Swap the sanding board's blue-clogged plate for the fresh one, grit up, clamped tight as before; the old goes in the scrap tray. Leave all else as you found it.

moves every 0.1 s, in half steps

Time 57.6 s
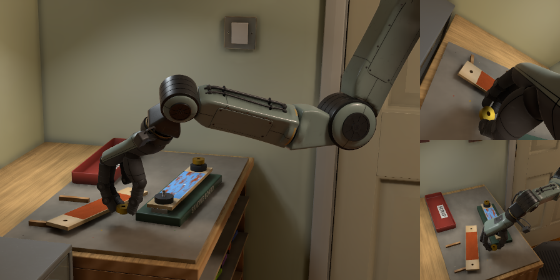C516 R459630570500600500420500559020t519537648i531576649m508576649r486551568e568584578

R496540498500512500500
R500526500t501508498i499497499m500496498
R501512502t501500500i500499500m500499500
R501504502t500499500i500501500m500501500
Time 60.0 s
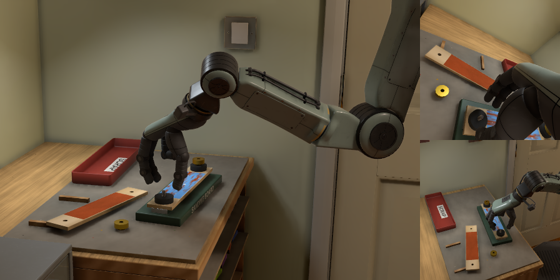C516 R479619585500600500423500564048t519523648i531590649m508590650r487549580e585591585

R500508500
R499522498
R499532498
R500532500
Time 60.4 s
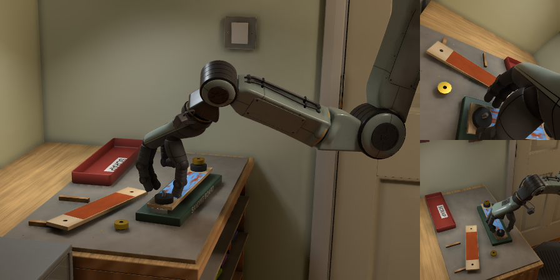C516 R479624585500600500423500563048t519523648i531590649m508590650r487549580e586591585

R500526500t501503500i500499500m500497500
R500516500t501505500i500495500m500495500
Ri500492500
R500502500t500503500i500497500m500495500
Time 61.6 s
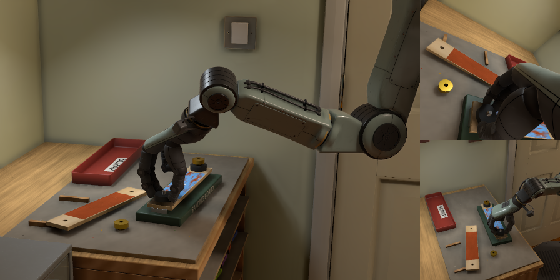C516 R479625585500600500423500564031t520532648i531582649m508581649r487549576e587591585

R501462502r500500497
R500456490r500500497
R495458467r500501497
R489474445r500501497
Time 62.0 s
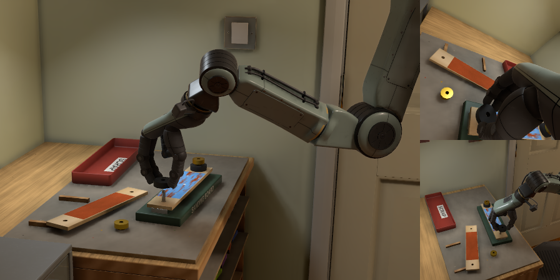C516 R478616580500600500423500564031t520532648i530581649m508581649r487549572e583590583

R484500424
R485528418r500501497
R487554431
R492566452
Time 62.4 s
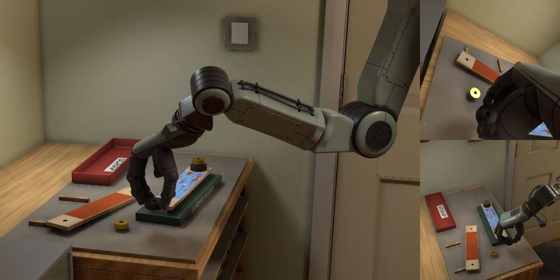C516 R475624564500600501423500564031t520531648i530581649m508581649r487550568e579589578

R496564476t501516496m499492498r500501499
R499554491
R501542497
R500528500t501509498i500496499m500496498
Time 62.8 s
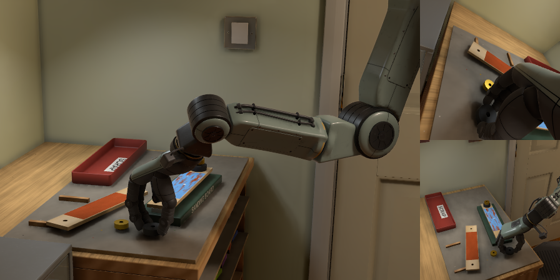C516 R475635562500600500423500564031t520531648i530582649m507581650r486551568e580589577

R501514502t500501500i500499500m501500500
Rt500499500i500501500m501501500
R500500500
Rt500499500i500501500m500501500
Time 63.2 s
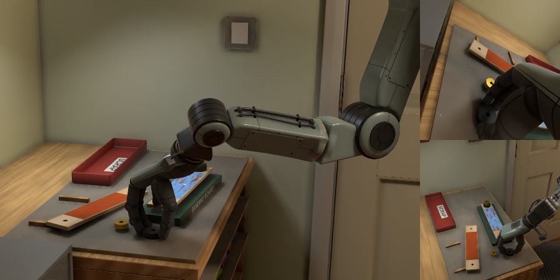C516 R475636562500600500423500564034t520530648i530583649m508582650r486551568e580589578

Ri500501500
Rt500496500i500504500m499505500
Rt500493500i500506500m500508499r500498505
R500496500t500492501m500507500r500499506
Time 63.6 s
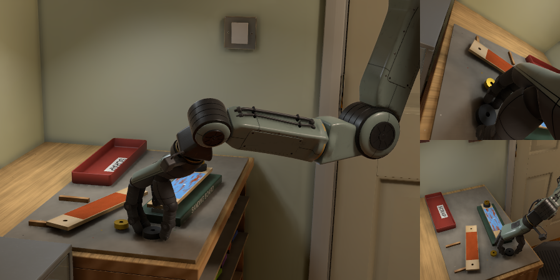C516 R475636562500600500423500564045t519525648i530588649m508589649r487550571e580589577

R500480500t500496500m500503500r500499506
R499462503i500501501r500499506
R503448512500506500500t500501500r500499506
R508442529500512500500t500503500i500499500m500499500
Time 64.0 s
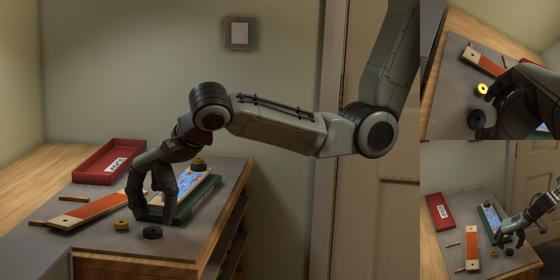C516 R475627564500600500425500566049t519522648i531590650m508590649r487549578e580589577

R516444555500516500500t500501500m501500500
R522452577500516500500t500506500i500497500m500498500r500500499
R525466592502514499500t500501500i500499500m500499500r500499500
R526476598502514499500
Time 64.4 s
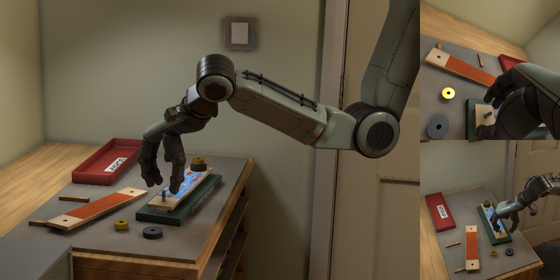C516 R480618582500600500433500575043t520526648i530587650m508589649r487548579e582590581

R528484597502514499500t500507499i500496499m500496499r500500499
R527490596502516499500t500500501i500499500m500499500r500500501
R526496598502516499500t500502500i500499500m500499500r500500501
R526498598500514500500t500496501i500501501m500500501
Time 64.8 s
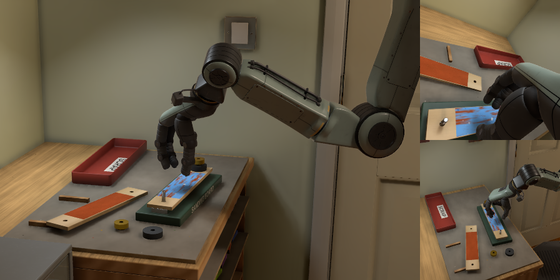C516 R486616603500600500442500582040t519528649i531586650m508587649r487548580e586591587

R526498598500514500500t500498500
R526500598502514499500
R528500597502516499500
R527500596503516501500
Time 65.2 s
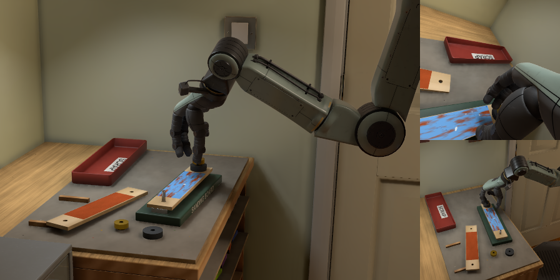C516 R492615625500600499452501588042t519526649i531586650m508587650r487548580e589592592

R523500583503514501500
R519500567502514499500
R514500549502516499500
R508500533502514499500
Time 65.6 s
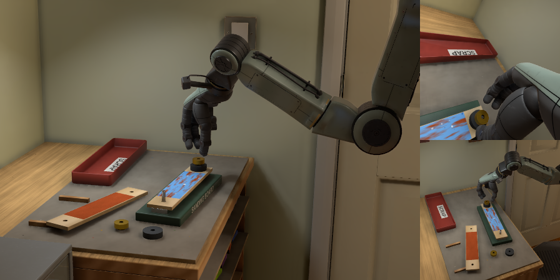C516 R496615639500600499462501593042t519526649i531586650m508587650r487548580e589592595

R503500515
R501500504
hold
hold
R499516498
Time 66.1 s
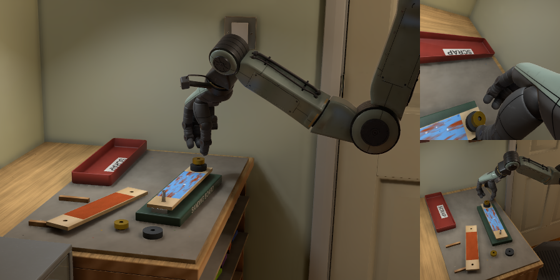C516 R496615640500600500463500593042t519526649i531586650m508587650r487548580e588592595

R498530497501500502500t500502500i500497500m500498500
R499534498t500503500m500499500
R500530500t501511498i500494499m500495499r500501498
R500518500t500502500i500497500m500497500r500501500
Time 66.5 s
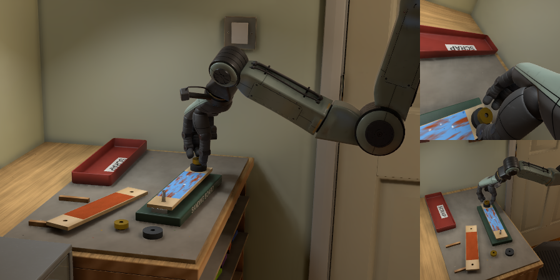C516 R496622640500600500463500593035t520530648i531583650m508585650r487548579e591592594

R500510500t500503500i500495500m500495500r500500501
Rt499504501i500496500m500493500
Rt500509500i500494500m500494500
Rt500504500i500495500m500495500
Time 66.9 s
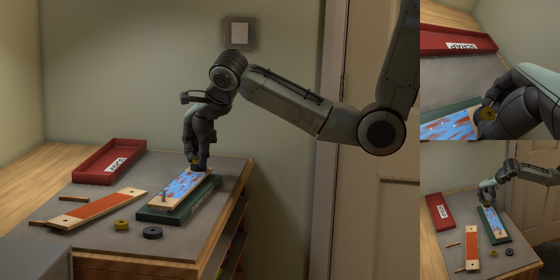C516 R496624640500600500464500593023t519535649i531577650m508578650r487548580e591592594

R500500500500496500500i500499499m500499499r500500499
R500500500500472500500t502517494i499492497m500492496r500500497
R500500500500446500500t503532488i498485495m499485494r500500496
R503498501500434500500t504540483i497481494m499481492r500500496
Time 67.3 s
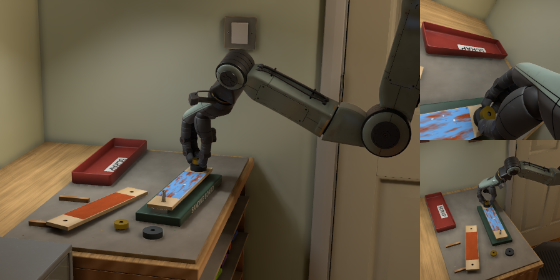C516 R496624640500600500450500587020t520537648i531575649m508577649r487548578e595593594

R501498502500434500500r500500496
R501498502500436500500i497481493m499480491r500500497
R501498502498436501500t504537484m499481492r500500497
R499498503498436501500t503536485i498483494m500482492r500501497
